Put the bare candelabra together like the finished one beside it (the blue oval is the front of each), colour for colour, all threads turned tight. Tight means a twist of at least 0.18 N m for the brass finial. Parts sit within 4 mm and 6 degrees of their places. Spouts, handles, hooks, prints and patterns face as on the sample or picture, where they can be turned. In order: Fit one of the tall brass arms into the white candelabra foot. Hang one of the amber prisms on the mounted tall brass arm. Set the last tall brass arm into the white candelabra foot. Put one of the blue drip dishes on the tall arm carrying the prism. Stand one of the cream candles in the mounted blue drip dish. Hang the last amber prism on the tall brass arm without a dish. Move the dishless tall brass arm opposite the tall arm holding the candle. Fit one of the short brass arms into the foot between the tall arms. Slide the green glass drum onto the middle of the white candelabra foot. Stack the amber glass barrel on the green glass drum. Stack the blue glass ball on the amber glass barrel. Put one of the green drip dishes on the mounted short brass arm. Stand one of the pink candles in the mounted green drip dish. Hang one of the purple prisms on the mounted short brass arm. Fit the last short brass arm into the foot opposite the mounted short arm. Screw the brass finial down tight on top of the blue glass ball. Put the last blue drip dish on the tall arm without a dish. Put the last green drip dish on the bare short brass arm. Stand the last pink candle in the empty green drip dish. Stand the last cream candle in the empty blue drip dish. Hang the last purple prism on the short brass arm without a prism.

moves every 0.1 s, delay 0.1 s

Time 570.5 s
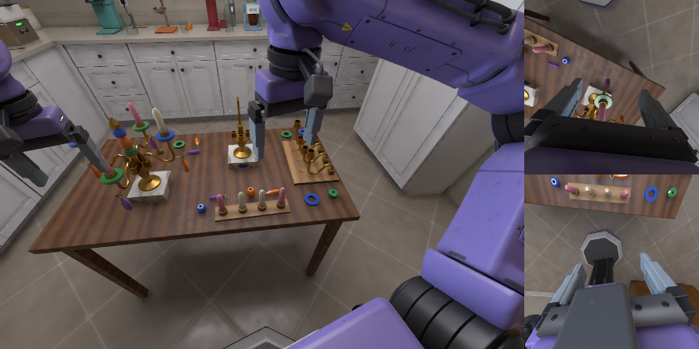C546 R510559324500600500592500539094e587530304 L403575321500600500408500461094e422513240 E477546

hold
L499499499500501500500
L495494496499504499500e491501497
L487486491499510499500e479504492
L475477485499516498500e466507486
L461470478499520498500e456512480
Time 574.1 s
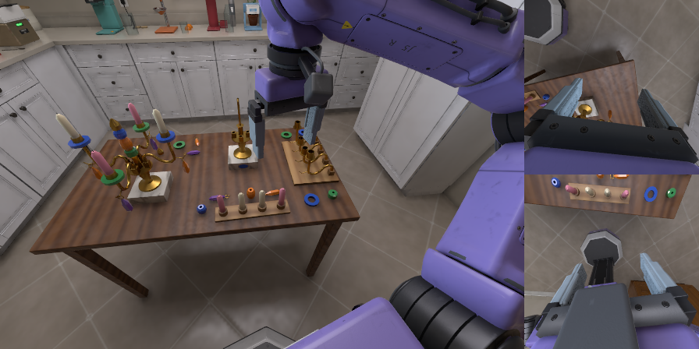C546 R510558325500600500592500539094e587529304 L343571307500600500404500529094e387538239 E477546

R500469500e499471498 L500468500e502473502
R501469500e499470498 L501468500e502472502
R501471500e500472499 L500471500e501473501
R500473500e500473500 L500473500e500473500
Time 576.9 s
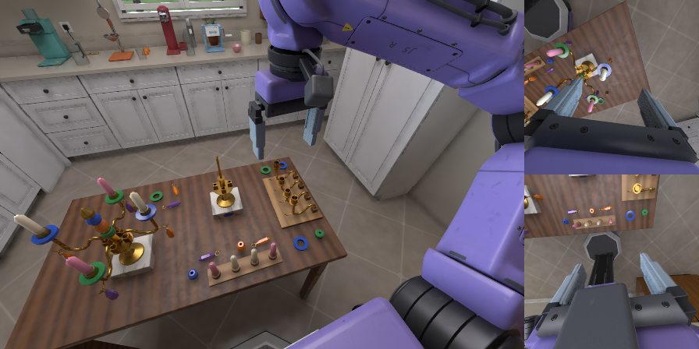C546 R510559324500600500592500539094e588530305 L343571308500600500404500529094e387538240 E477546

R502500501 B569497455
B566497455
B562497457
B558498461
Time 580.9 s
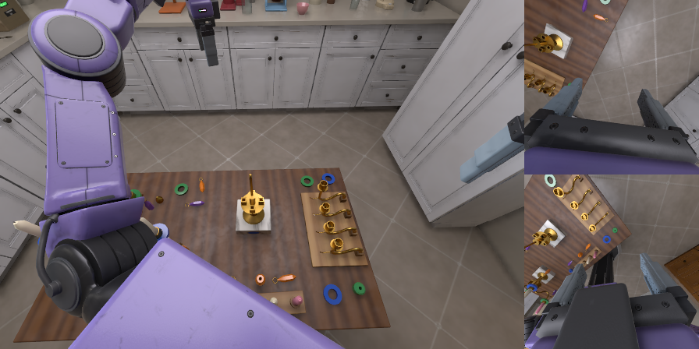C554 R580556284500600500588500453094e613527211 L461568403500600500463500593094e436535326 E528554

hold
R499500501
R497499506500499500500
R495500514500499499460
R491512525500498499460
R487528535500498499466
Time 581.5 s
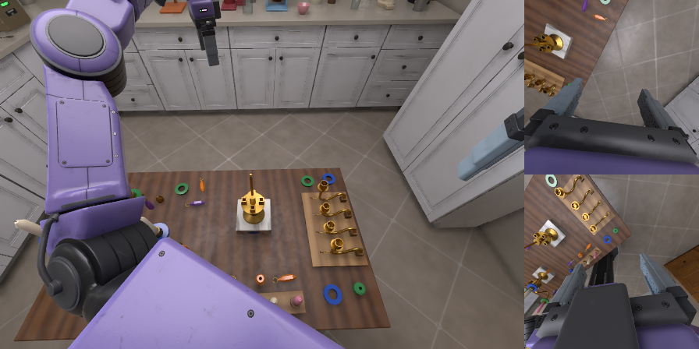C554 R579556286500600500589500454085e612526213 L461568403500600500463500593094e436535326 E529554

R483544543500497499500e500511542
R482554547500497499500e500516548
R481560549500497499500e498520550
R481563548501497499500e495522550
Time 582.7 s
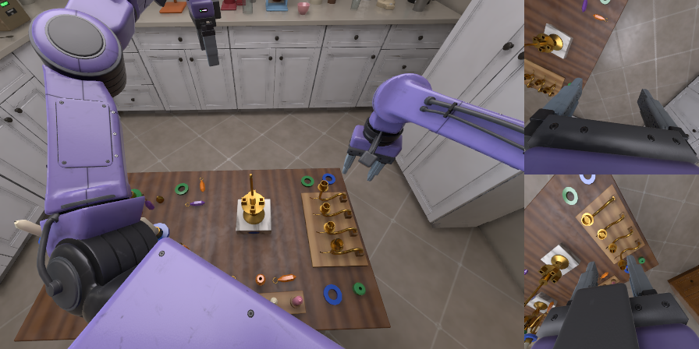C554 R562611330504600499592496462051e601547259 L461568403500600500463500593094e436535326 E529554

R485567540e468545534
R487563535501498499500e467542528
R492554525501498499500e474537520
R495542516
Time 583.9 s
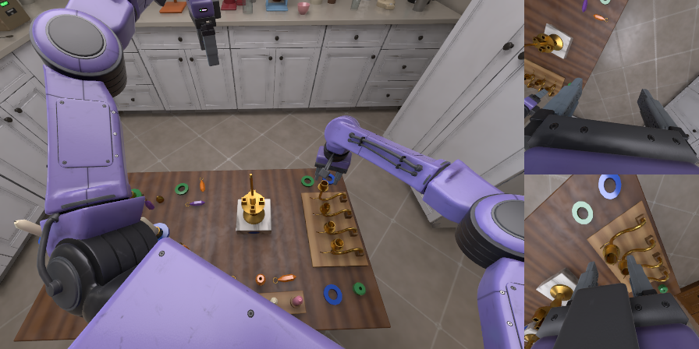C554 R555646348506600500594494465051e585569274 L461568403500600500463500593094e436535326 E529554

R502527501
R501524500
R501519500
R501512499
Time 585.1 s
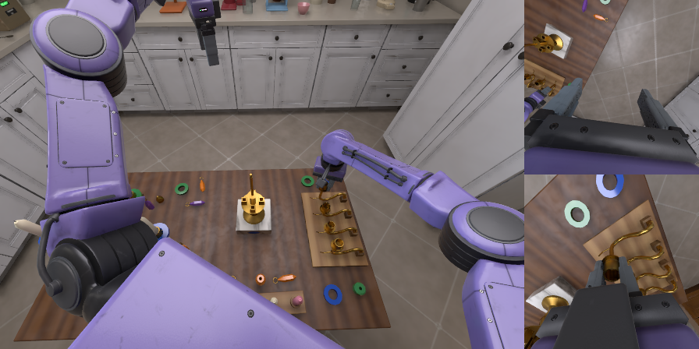C554 R556657349506600500594494466027e583576275 L461568403500600500463500593094e436535326 E529554

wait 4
R499488500
R498475500500499500500
R497462499500493500500
R495457498500485500500
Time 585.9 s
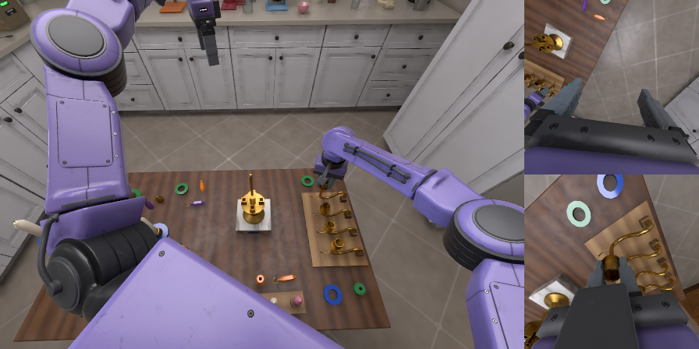C555 R555652349506600500594494466027e584574275 L461568403500600500463500593094e436535326 E529554

R494460497500476500500e510483494
R492466495500469500500e510489495
R491474494500464501500
R490478494499462501500
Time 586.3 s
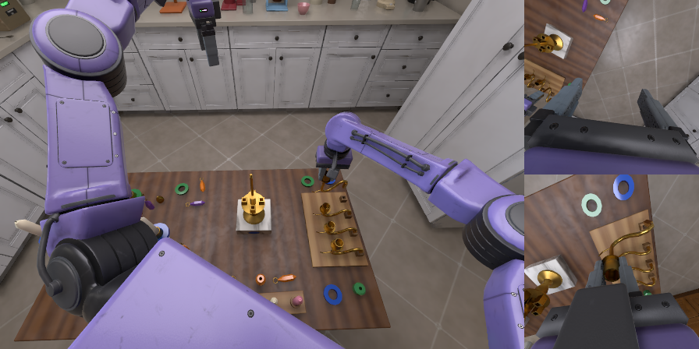C554 R553640348506600502600495494027e587568273 L461568403500600500463500593094e436535326 E529554

R490481493499462501500
R490482493499462500500e507498495
R490483492500462500500e507501497
R490484492500463500500e506503498
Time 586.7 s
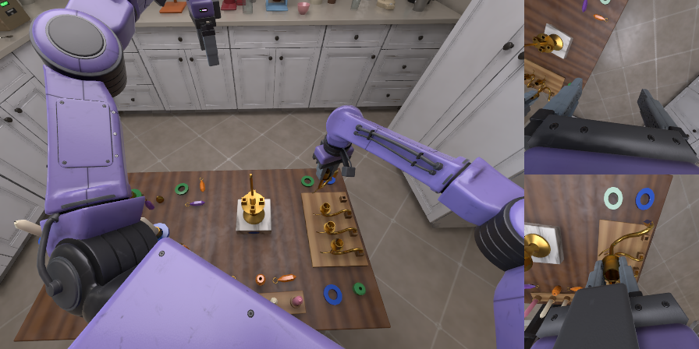C554 R550633345503600503592496539027e590566272 L461568403500600500463500593094e436535326 E529554

R490485492499463500500
R489485492499463500500
R489486492499462500500
R489486492500462500500e503504499
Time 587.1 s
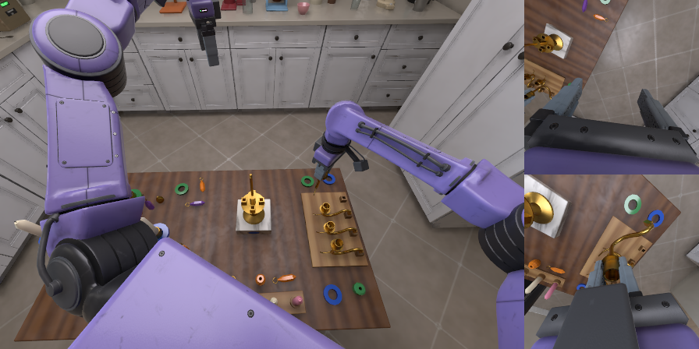C554 R546628343501600503567497574027e591567271 L461568403500600500463500593094e436535326 E529554

R489487492499462500500
R489487491499462500500
R489487491499462500500
R488487491500462500500e500505501
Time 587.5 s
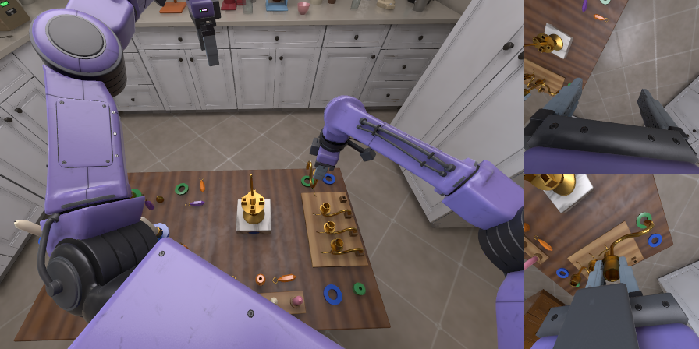C554 R542624340500600503527498596027e592568271 L461568403500600500463500593094e436535326 E529554

R488487492500463500500
R488488492500463500500
R488489492499462500500
R488489492499462499500e495505503
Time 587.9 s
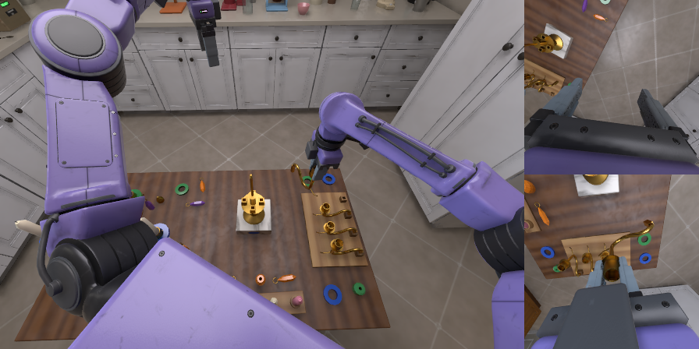C554 R538620337499600502483498599027e592569271 L461569403500600500463500593094e436535326 E529554

R487489492500462499500e495507503
R486490492500463499500
R485491492500463500500
R485493492500463500500
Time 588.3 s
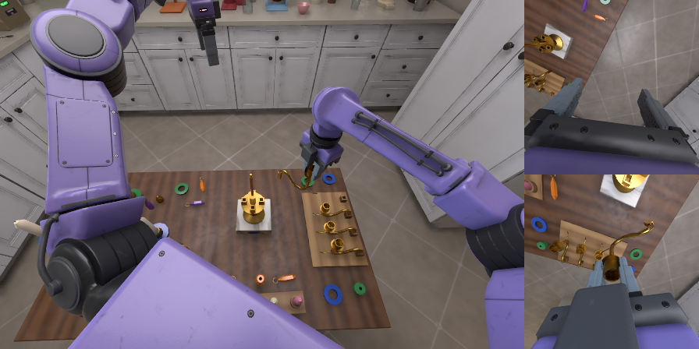C554 R534616334499600500442499582027e590570272 L461568403500600500463500593094e436535326 E529554

R484495493500464500500e493509504
R482497494500466500500e490510505
R481500495500470499500e487512506
R481503496500476499500e489510504
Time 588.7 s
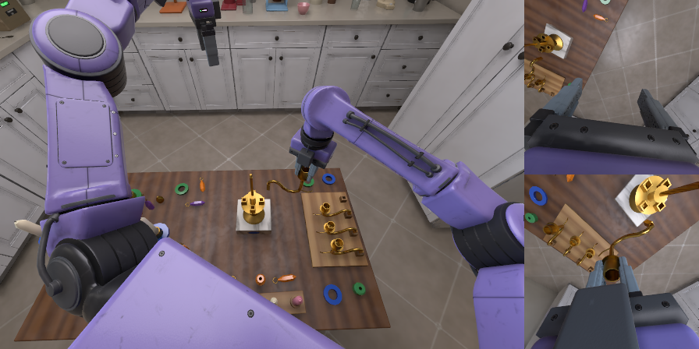C554 R528615332500600500414500551027e588573273 L461568403500600500463500593094e436535326 E529554

R486503498500485500500e492507503
R493502499
hold
hold
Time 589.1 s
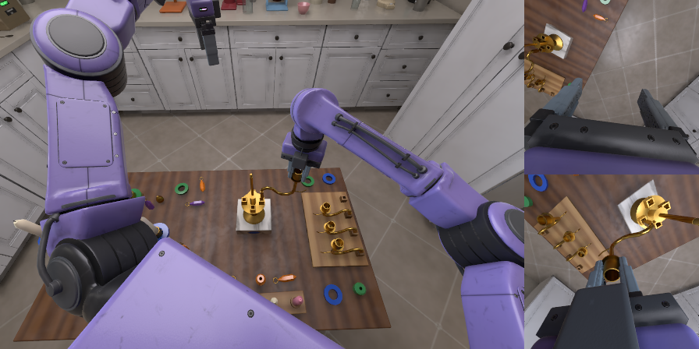C554 R524616331500600500406500535027e584575275 L461568403500600500463500593094e436535326 E529554

hold
hold
R500501499
R500503499
R500505499501500501500
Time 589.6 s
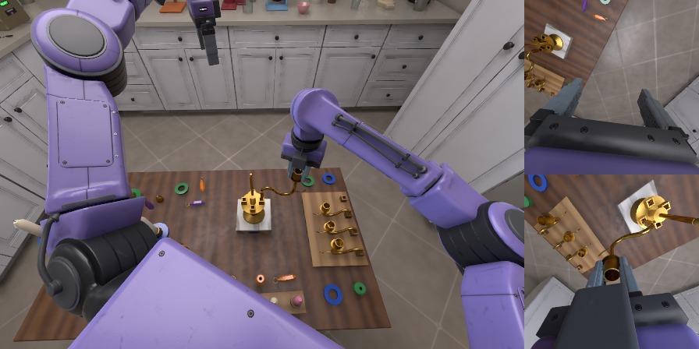C554 R524616331500600500406500535027e584575275 L461568403500600500463500593094e436535326 E529554

R499506499
R499506499
R499506499
R500506499
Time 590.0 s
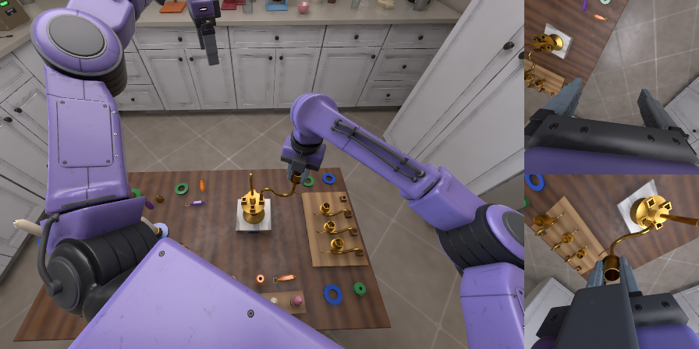C554 R524618331499600501406499535027e585576274 L461568403500600500463500593094e436535326 E529554

R500507499
R500507499
R500506500
R500506500
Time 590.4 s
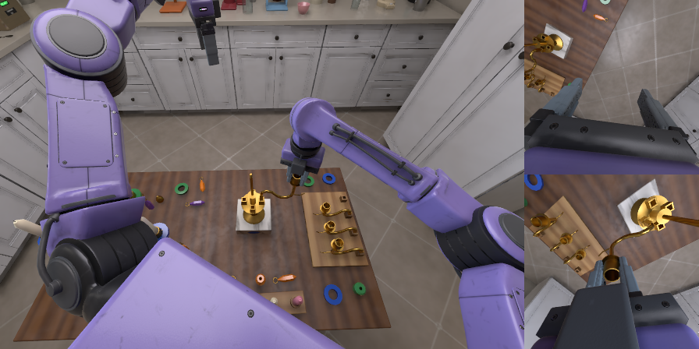C554 R524621331499600500406499535027e585578274 L461568403500600500463500593094e436535326 E529554

R500506500
R500507499
R500507499
R500507500
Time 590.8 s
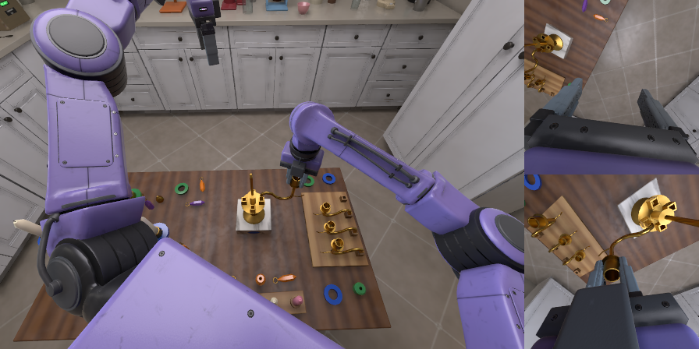C554 R524623331500600501406499535027e585579274 L461568403500600500463500593094e436535326 E529554

R500506500
R500506500e500506499
R500505499e500506499
Re500506499
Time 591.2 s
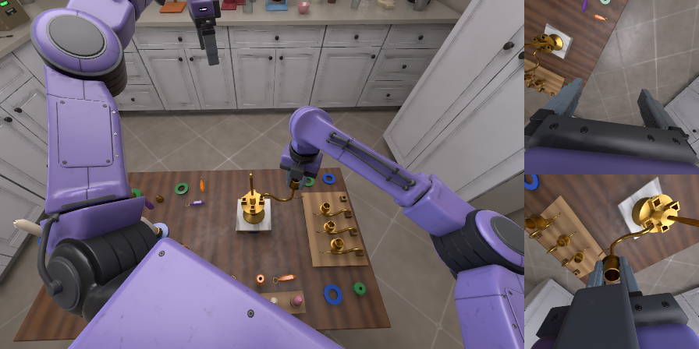C554 R524626331499600501406499535027e585581274 L461568403500600500463500593094e436535326 E529554

hold
R500501500
hold
hold
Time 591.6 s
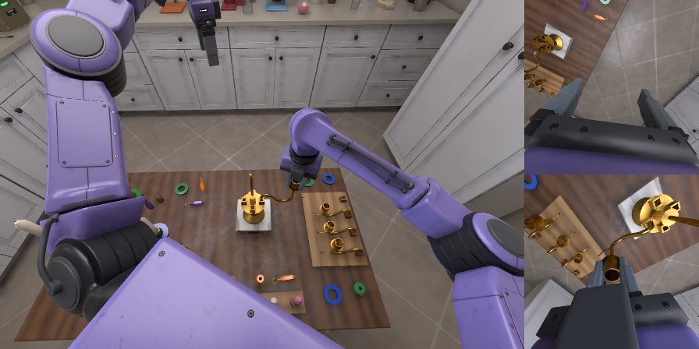C554 R524626331499600501406499535027e585582274 L461568403500600500463500593094e436535326 E529554

R500500500500500500514 L497498497499495502500
R500498499 L494500494498490504500
R500486499 L489513488497483507500
R501472499500501499500 L485532482495478509460
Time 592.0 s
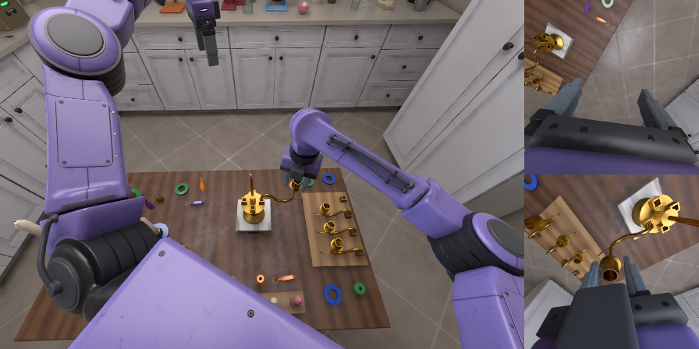C554 R524626331499600500406499535041e585583274 L460568402497600498456500590094e436535326 E529554

R505462498500505499500 L480552475493473510460
R511460496500511499500e508471498 L477566472491471510460e472506495
R526463492500520500500e521472490 L476573470490470510487e474511498
R541467487500528500500e533473481 L477576470490471509500e478515501
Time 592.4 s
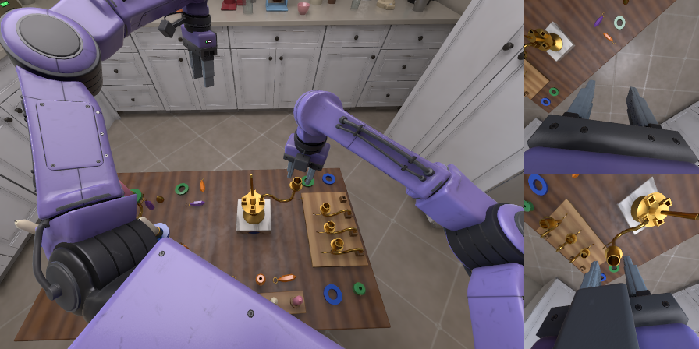C554 R526614330500600501409499542041e587574274 L454586394488599488431500572045e429534324 E529554

R555473482499533500500e543473472 L479576470490472508500e483517503
R561477478499535500500e546475466 L480576470489472507500e487520505
R565480476499536500500e545478461 L481576470489472506500e489523508
R567482476499537500500e543480457 L480577471489473505500e491527510
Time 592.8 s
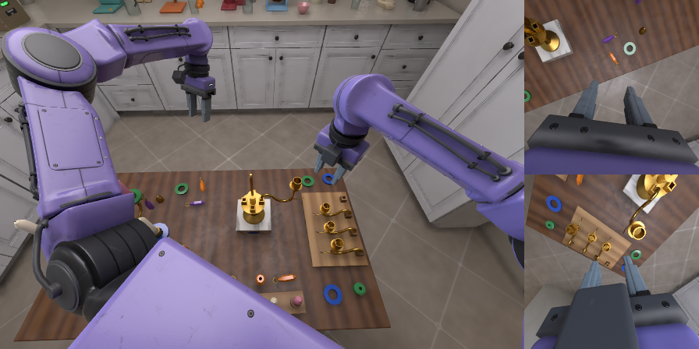C554 R544605324500600501431499572041e599565266 L446612384486595471411500545045e422540324 E529554

R568484476499537500500e540482454 L481578472489473503500e493529510
R569485476499537500500e536484452 L482577473488473502500e495534511
R570486475499537500500e531487451 L483576473488473502500e497538512
R571487475499537499500e527489451 L484576474488474501500e499542512
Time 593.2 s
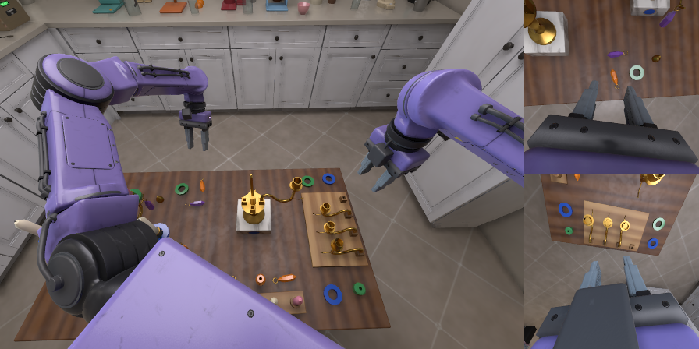C554 R567599317500600501468499595041e614559251 L440639374494589455401500514045e420549328 E529554

R571487474499537499500e523491451 L485575476489475500500e501545511
R571487475499536499500e519492453 L487572479490476499500e504547509
R572487474499536500500e516494453 L491560485492481499500e505544506
R573488474499537500500e512495458 L495546490495486499500e506536505
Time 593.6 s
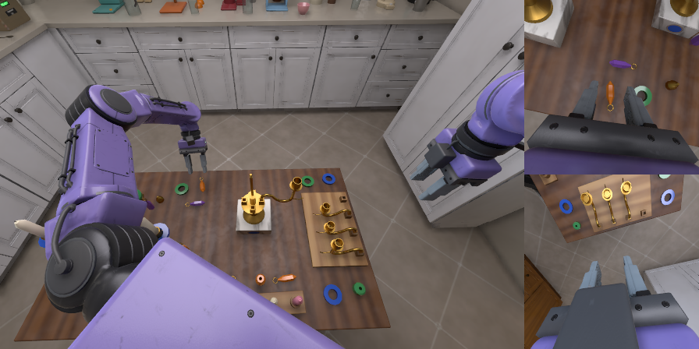C554 R591595308500600501510499599041e622556234 L435664366509582443401500485045e420565332 E529554

R573488474499537500500e510499460 L498527495498492499500
R573489474500537500500
R571489475500535499500 L500503500
R567490476499533499500
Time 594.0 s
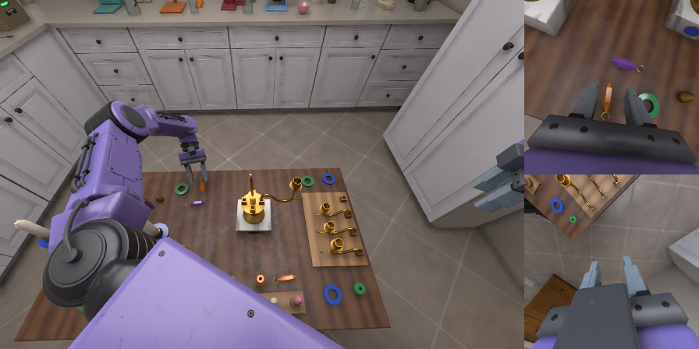C554 R615591300500600500551500586041e626555220 L434673364515580441403500476045e422574333 E529554

R555492480499526499500 L500500501500500500500
R542495485499519500500
R525497491500511500500 L500500500
hold
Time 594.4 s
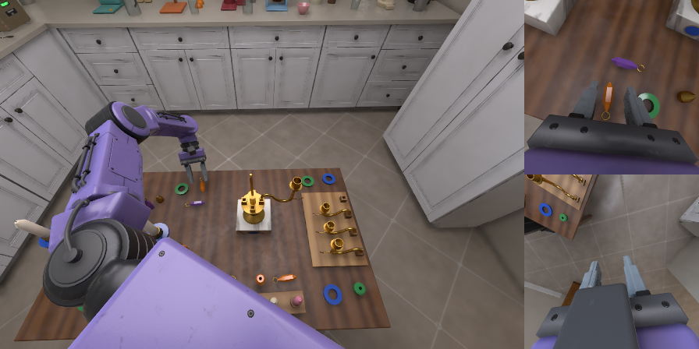C554 R633588294500600500574500567041e627554213 L434673365515580442403500475045e422575333 E529554

R504499499500502499500
R501500500
R500500500
hold
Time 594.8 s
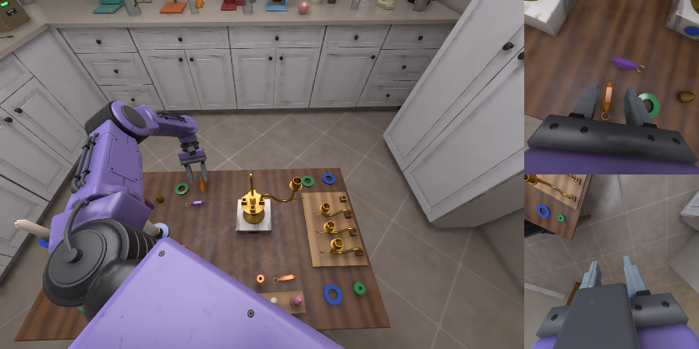C554 R635588293500600500576500565041e627554213 L434673364515580442403500475045e422574333 E529554

L501507500500499500500
L502520500500497500500
L502529499
L501531499500497501500
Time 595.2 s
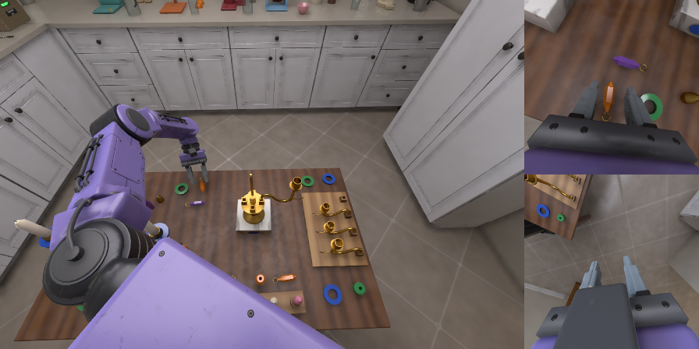C554 R635588293500600500576500565041e627554213 L435677365516580442404500474045e423576334 E529554

L501524500500499500500
L500514500
hold
hold
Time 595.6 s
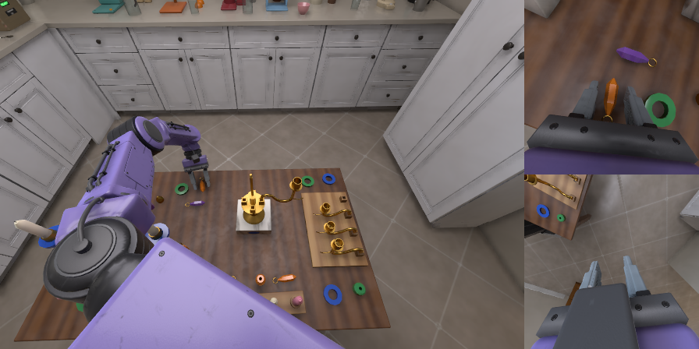C554 R635588293500600500576500565041e627554212 L435684364517579442404500472045e427584334 E529554

hold
L500500500500500500460
L500500500500500500460
L500500500500500500460
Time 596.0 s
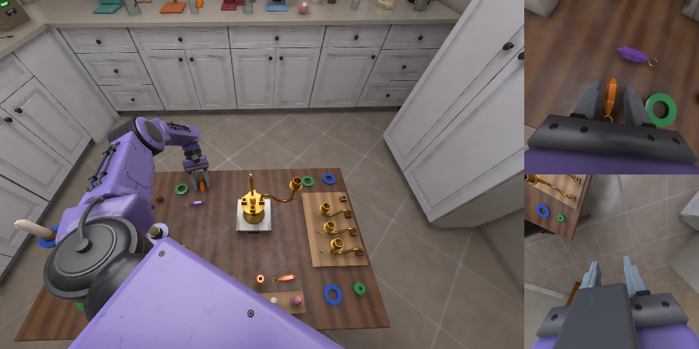C554 R635588293500600500576500565041e627554213 L435685364517579442404500472027e427585334 E529554

L500500500500500500480
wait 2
L500487500
L500473500501501500500
L502461502503511501500
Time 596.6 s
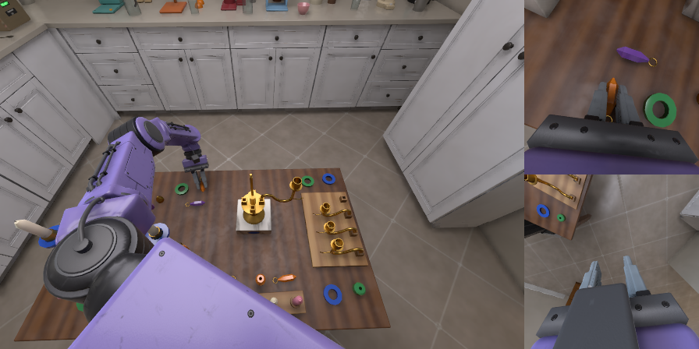C554 R635588293500600500576500565041e627554212 L435684364517579442404500472020e426584334 E529554

L505457503505522501500
L510460506507531501500e501460500
L515467508508535501500e504466499
L519474509508537500500
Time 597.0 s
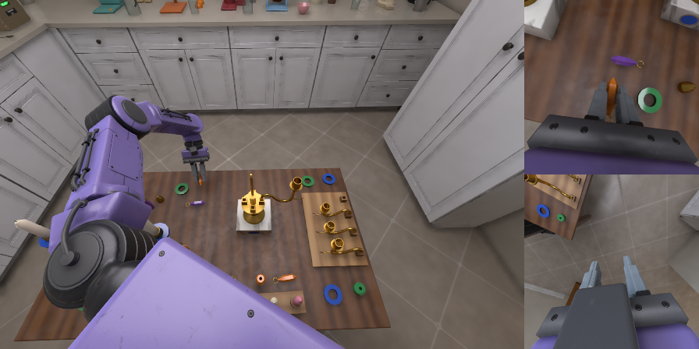C554 R635588293500600500576500565041e627554213 L437671365505583444400500492020e424570334 E529554

L522478509508538499500
L526481508508538498500
L528483507508537497500
L531485506508537495500
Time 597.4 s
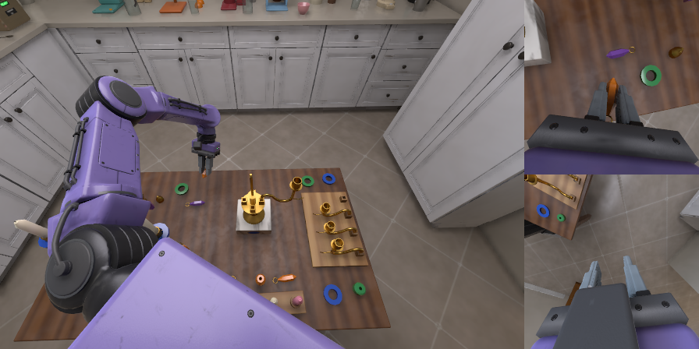C554 R635588293500600500576500565041e627554213 L443662368483588455406500535020e427560334 E529554

L533487506507537494500e506484498
L535488504506537494500e505487498
L536490503506536493500e504489498
L538491502505537493500e503491498
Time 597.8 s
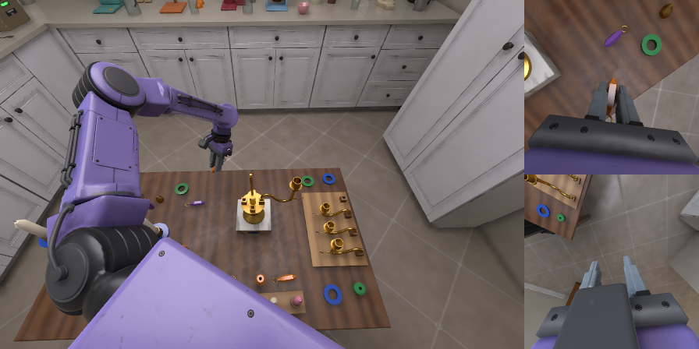C554 R635588293500600500576500565041e627554213 L454658370472592473430500572020e430554333 E529554

L539491501505537492500
L540491499504537492500
L541492497502537491500
L542493496501537491500
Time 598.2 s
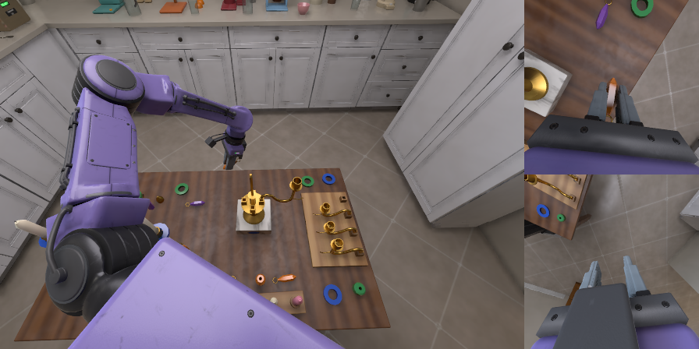C554 R635588293500600500576500565041e627554213 L467655371473596491467500595020e431552333 E529554

L543494495500537491500e501503501
L542494494500536491500e500506502
L542495492499536490500
L542495491498536491500
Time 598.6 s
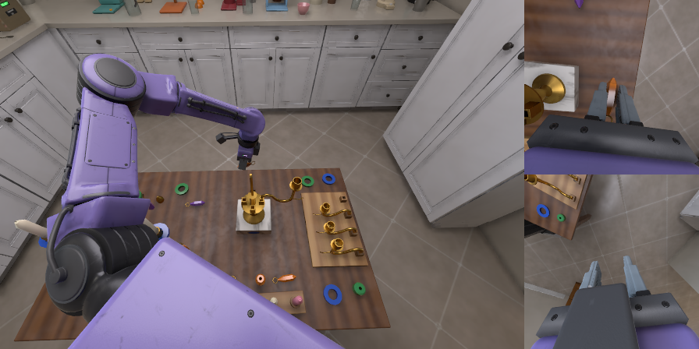C554 R635588293500600500576500565041e627554213 L482653369481598502511500599020e432552333 E529554

L543496490496537491500
L543496488495537492500
L543496487495537492500e510512505
L542497486494537493500e512513505
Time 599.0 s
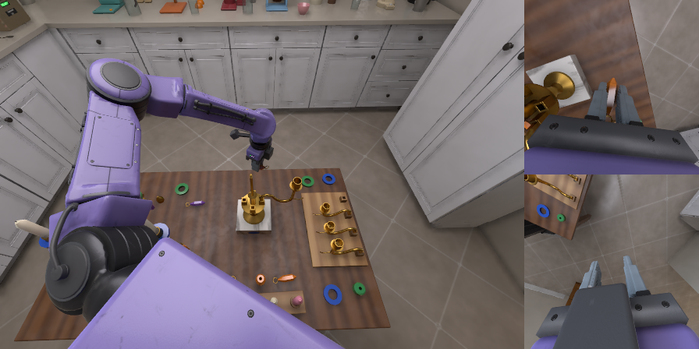C554 R635588293500600500576500565041e627554213 L496651366493600504552501586020e434554334 E529554

L541497485494537493500e514513505
L540497484493537494500e518513505
L539497483492537495500e522514505
L538498482491537496500e525514504
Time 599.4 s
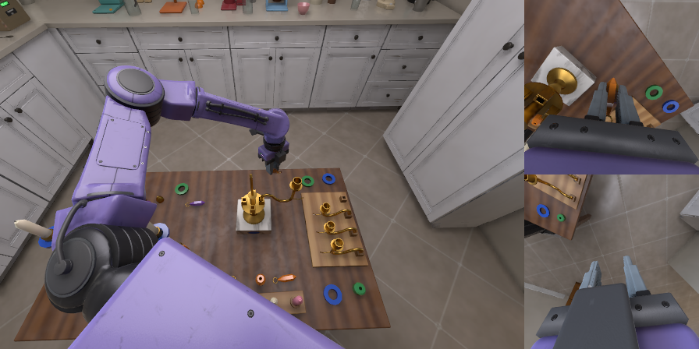C554 R635588293500600500576500565041e627554213 L511650361501600497583500556020e439558336 E529554

L536498481491537497500e529516504
L535499480491537498500
L533499480491537499500
L532499480491537500500
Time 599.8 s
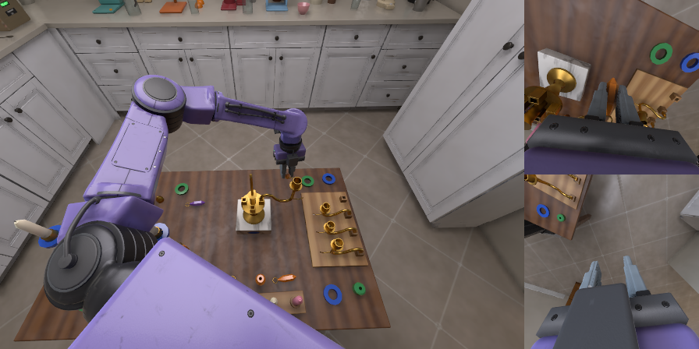C554 R635588293500600500576500565041e627554213 L523650355501599486599501515020e449563337 E529554

L531499479491537500500
L529500479491537501500
L527500479491537502500
L524501479492537504500e545518488
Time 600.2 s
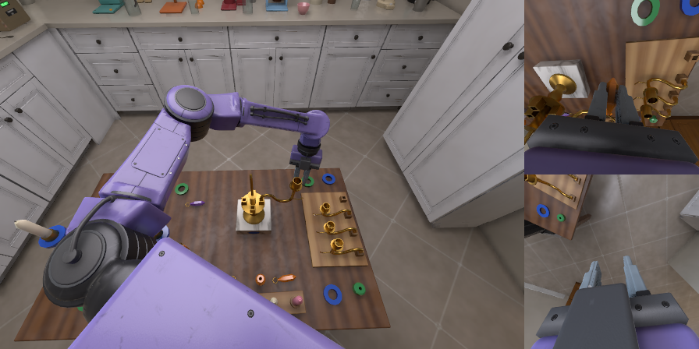C554 R635588293500600500576500565041e627554213 L534650349492597477596501471020e463568336 E529554

L522501479493537505500
L520502480493537506500
L517502480494536506500
L514503481494536507500
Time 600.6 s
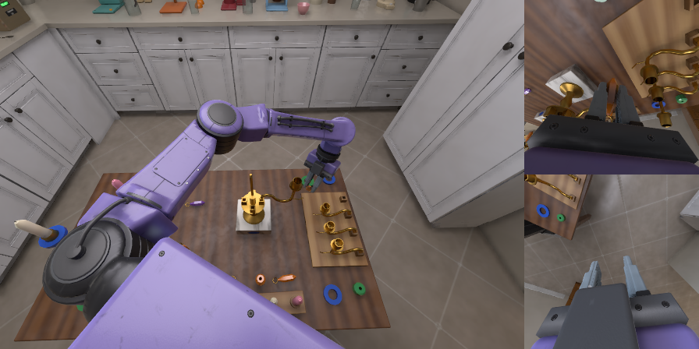C554 R635588293501600500576500565041e627554212 L542650342476594474574501433020e478574332 E529554

L511503482495536507500
L507504484496534507500
L504504487498530507500
L500505490499526506500
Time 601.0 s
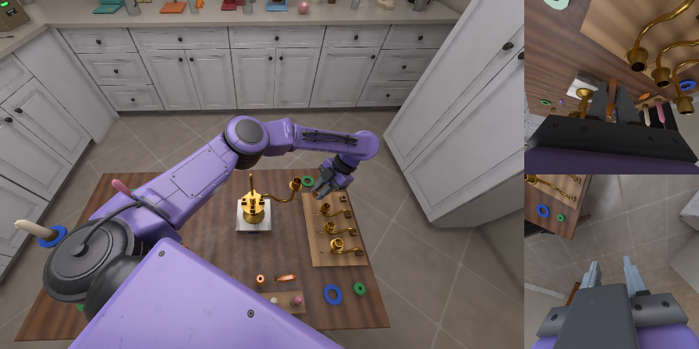C554 R635588293500600500576500565041e627554213 L546651335459590482540500408020e491577324 E529554

L497505492499522506500e507507492
L493506494499520505500
L491507496499517504500
L493505499500512503500
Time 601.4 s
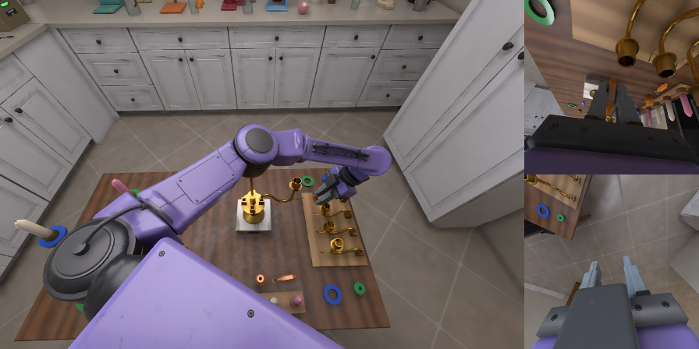C554 R635588293500600500576500565041e627554213 L545653332450586494513500401020e495579321 E529554

L496503500
hold
hold
hold
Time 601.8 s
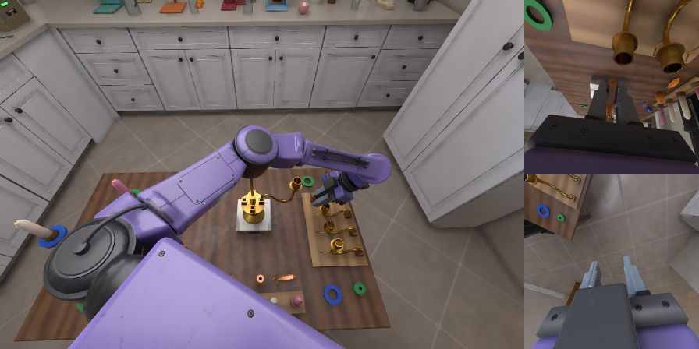C554 R635588293500600500576500565041e627554213 L544654332447585499502501400020e494580321 E529554

L494502499
L490505499
L486507499
L487508499
